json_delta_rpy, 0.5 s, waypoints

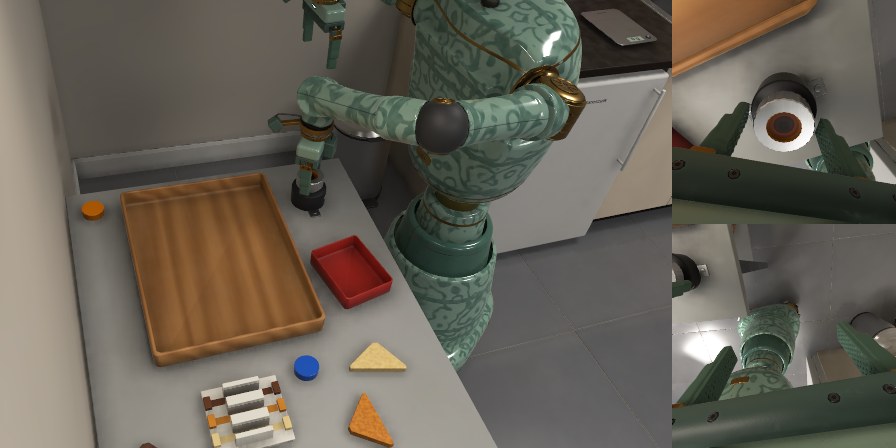R 365 -190 1098, 0 0 -100, 0 -100 0, 110. L 473 22 925, 0 0 -100, -67 -74 0, 73. Base. Camera 1042 997 1891, -40 -60 -70, -88 46 12

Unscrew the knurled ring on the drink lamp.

{"right": {"position": {"x": 0.0, "y": 0.1, "z": 0.1}}, "left": {"position": {"x": -0.4, "y": 0.1, "z": 0.0}, "rotation": {"roll": 0.0, "pitch": 0.1, "yaw": -0.3}, "grip": 0.45}}
